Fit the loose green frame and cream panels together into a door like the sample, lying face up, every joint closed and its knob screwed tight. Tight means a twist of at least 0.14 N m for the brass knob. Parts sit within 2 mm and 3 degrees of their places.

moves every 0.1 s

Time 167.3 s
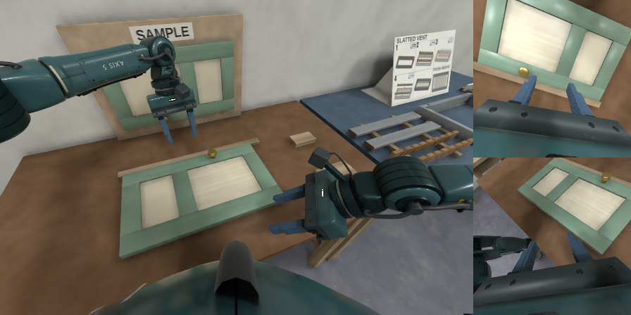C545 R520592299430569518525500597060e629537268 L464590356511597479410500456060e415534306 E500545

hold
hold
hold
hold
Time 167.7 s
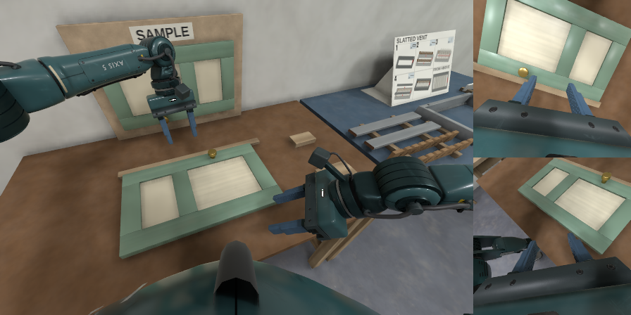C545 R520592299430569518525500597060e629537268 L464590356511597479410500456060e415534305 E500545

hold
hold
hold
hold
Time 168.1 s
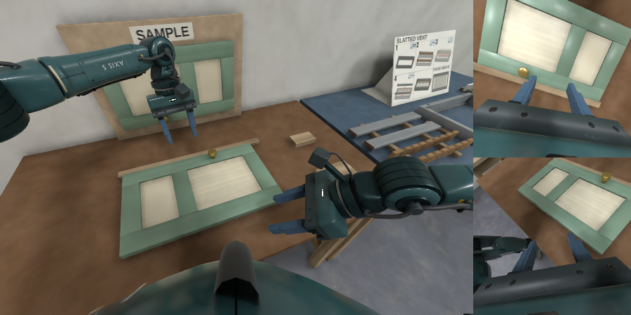C545 R520592299430569518525500597060e629537268 L464590356511597479410500456060e415534305 E500545

done
